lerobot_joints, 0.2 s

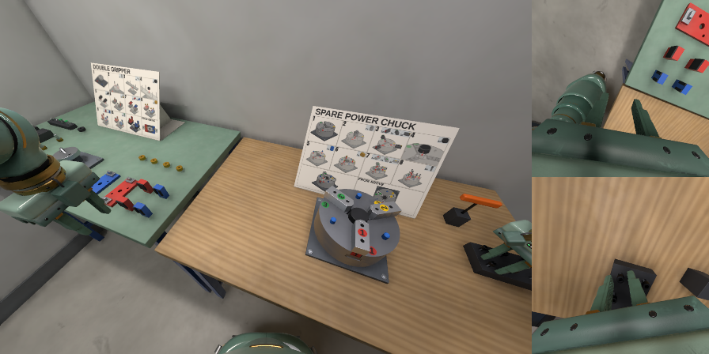R joints 115 99 -126 95 -119 84 -127, 316 -595 49, -1 0 -100, 98 18 -1, 26. L joints 107 86 -94 129 132 -115 -19, 348 376 196, -1 0 -100, 99 -17 -1, 42. Torso joints 320. Base. Camera 153 1 537, 69 1 -72, 1 -100 0
{"right_j1.pos": 114.6, "right_j2.pos": 99.2, "right_j3.pos": -126.3, "right_j4.pos": 95.0, "right_j5.pos": -119.0, "right_j6.pos": 84.4, "right_j7.pos": -127.3, "right_grip.pos": 23, "left_j1.pos": 107.0, "left_j2.pos": 86.1, "left_j3.pos": -94.2, "left_j4.pos": 128.9, "left_j5.pos": 132.0, "left_j6.pos": -114.7, "left_j7.pos": -18.7, "left_grip.pos": 38, "t1.pos": 319.9, "forward.pos": 0.0, "left.pos": 0.0, "turn_left.pos": 0.0}

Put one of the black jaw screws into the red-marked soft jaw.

{"right_j1.pos": 114.6, "right_j2.pos": 99.2, "right_j3.pos": -126.3, "right_j4.pos": 95.0, "right_j5.pos": -119.0, "right_j6.pos": 84.4, "right_j7.pos": -127.3, "right_grip.pos": 0, "left_j1.pos": 107.0, "left_j2.pos": 86.1, "left_j3.pos": -94.2, "left_j4.pos": 128.9, "left_j5.pos": 132.0, "left_j6.pos": -114.7, "left_j7.pos": -18.7, "left_grip.pos": 38, "t1.pos": 319.9, "forward.pos": 0.0, "left.pos": 0.0, "turn_left.pos": 0.0}
